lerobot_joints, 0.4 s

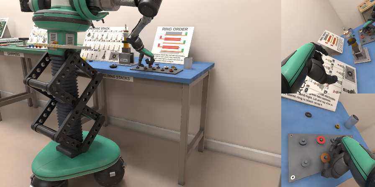R joints 89 80 -124 133 15 -63 114, 387 -283 775, 7 12 -99, 87 -50 0, 20, tips 16 22 106, 17 71 107, 6 43 74, -10 40 66, -21 39 59. L joints -5 93 14 119 137 -41 -52, 455 217 1040, 21 -37 -91, -46 78 -42, 47, tips 15 -4 125, 15 -90 125, 7 -43 74, -10 -40 66, -22 -39 60. Torso joints 241. Base. Camera -790 -1147 1049, 76 58 -30, 61 -79 -1
{"right_j1.pos": 89.5, "right_j2.pos": 80.0, "right_j3.pos": -123.5, "right_j4.pos": 133.1, "right_j5.pos": 15.3, "right_j6.pos": -63.1, "right_j7.pos": 114.3, "right_grip.pos": 21, "right_thumb_x.pos": 16.4, "right_thumb_y.pos": 21.9, "right_thumb_z.pos": 106.3, "right_index_x.pos": 16.7, "right_index_y.pos": 71.3, "right_index_z.pos": 107.4, "right_middle_x.pos": 6.3, "right_middle_y.pos": 43.4, "right_middle_z.pos": 74.0, "right_ring_x.pos": -9.9, "right_ring_y.pos": 40.4, "right_ring_z.pos": 65.6, "right_little_x.pos": -21.3, "right_little_y.pos": 38.6, "right_little_z.pos": 59.3, "left_j1.pos": -5.2, "left_j2.pos": 92.5, "left_j3.pos": 13.7, "left_j4.pos": 118.7, "left_j5.pos": 137.1, "left_j6.pos": -40.6, "left_j7.pos": -51.8, "left_grip.pos": 49, "left_thumb_x.pos": 15.0, "left_thumb_y.pos": -3.9, "left_thumb_z.pos": 124.5, "left_index_x.pos": 14.9, "left_index_y.pos": -89.6, "left_index_z.pos": 125.1, "left_middle_x.pos": 6.5, "left_middle_y.pos": -43.1, "left_middle_z.pos": 73.8, "left_ring_x.pos": -10.1, "left_ring_y.pos": -40.3, "left_ring_z.pos": 65.9, "left_little_x.pos": -21.7, "left_little_y.pos": -39.1, "left_little_z.pos": 59.7, "t1.pos": 240.7, "forward.pos": 0.0, "left.pos": 0.0, "turn_left.pos": 0.0}

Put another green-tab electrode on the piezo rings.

{"right_j1.pos": 87.7, "right_j2.pos": 78.3, "right_j3.pos": -123.8, "right_j4.pos": 131.5, "right_j5.pos": 13.4, "right_j6.pos": -62.5, "right_j7.pos": 116.5, "right_grip.pos": 16, "right_thumb_x.pos": 17.5, "right_thumb_y.pos": 25.4, "right_thumb_z.pos": 106.1, "right_index_x.pos": 17.8, "right_index_y.pos": 66.6, "right_index_z.pos": 107.6, "right_middle_x.pos": 6.3, "right_middle_y.pos": 43.5, "right_middle_z.pos": 75.1, "right_ring_x.pos": -9.8, "right_ring_y.pos": 40.4, "right_ring_z.pos": 66.7, "right_little_x.pos": -20.5, "right_little_y.pos": 38.9, "right_little_z.pos": 59.6, "left_j1.pos": -5.2, "left_j2.pos": 92.5, "left_j3.pos": 13.6, "left_j4.pos": 118.7, "left_j5.pos": 137.1, "left_j6.pos": -40.6, "left_j7.pos": -51.8, "left_grip.pos": 50, "left_thumb_x.pos": 15.1, "left_thumb_y.pos": -3.6, "left_thumb_z.pos": 124.5, "left_index_x.pos": 14.9, "left_index_y.pos": -89.8, "left_index_z.pos": 125.1, "left_middle_x.pos": 6.5, "left_middle_y.pos": -43.1, "left_middle_z.pos": 73.7, "left_ring_x.pos": -10.1, "left_ring_y.pos": -40.4, "left_ring_z.pos": 66.0, "left_little_x.pos": -21.0, "left_little_y.pos": -39.0, "left_little_z.pos": 59.2, "t1.pos": 240.7, "forward.pos": 0.0, "left.pos": 0.1, "turn_left.pos": 0.0}
